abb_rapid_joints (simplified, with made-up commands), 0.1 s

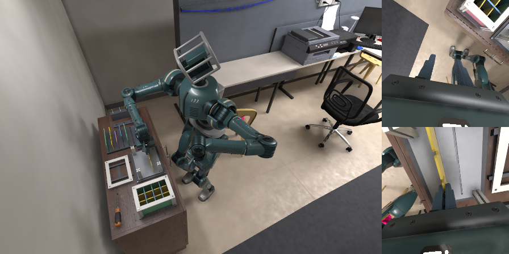R joints 82 28 -99 103 80 -79 6, 419 -74 886, 0 0 -100, 94 -34 0, 3. L joints 139 75 -125 123 -74 94 -136, 349 330 1078, 0 0 -100, 0 -100 0, 44. Torso joints 421. Base. Camera 741 727 1975, -46 -52 -72, -75 67 -1
T_ROB_R: MoveAbsJ [81.8,27.6,-98.7,102.6,79.7,-79.5,6.2], v10, fine, tool0;
T_ROB_R: g_MoveTo 3.1;
T_ROB_L: MoveAbsJ [138.5,75.3,-125.3,122.6,-74.2,94.0,-135.7], v10, fine, tool0;
T_ROB_L: g_MoveTo 43.8;
Set_torso [420.9];
Set_base [0.0,0.0,0.0];

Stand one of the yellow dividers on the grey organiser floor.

T_ROB_R: MoveAbsJ [81.6,27.7,-98.8,102.4,79.5,-79.3,6.0], v10, fine, tool0;
T_ROB_R: g_MoveTo 0.0;
Set_base [0.0,-0.2,0.0];
